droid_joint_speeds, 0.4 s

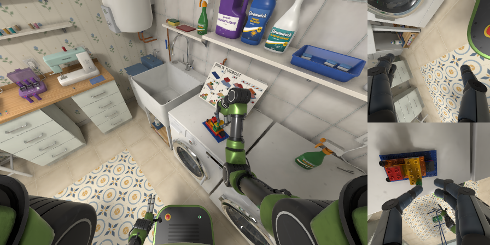R joints 3 25 109 17 -105 157, 582 -223 995, -12 -7 -99, -86 -49 14, 22, tips 0 -21 146, 12 19 147, -12 19 147. L joints -7 -34 74 -2 -33 8, 202 220 512, 72 0 -69, -69 0 -72, 126, tips 0 75 145, 12 -74 147, -12 -74 147. Torso joints 595. Base. Head 0 52. Camera 107 0 1595, 62 0 -78, 0 -100 0

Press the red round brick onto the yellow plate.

[0.07, 0.02, 0.17, 0.06, -0.12, 0.03, 0.78, 0.000, -0.007, 0.001, 0.000, 0.008, 0.000, 0.000, 0.008, 0.002, -0.01, 0.00, 0.00, 0.00, 0.00, 0.01, 0.00, 0.000, 0.000, 0.000, 0.000, 0.000, 0.000, 0.000, 0.000, 0.000, 0.000, 0.000, 0.000, 0.000, 0.00, 0.00]
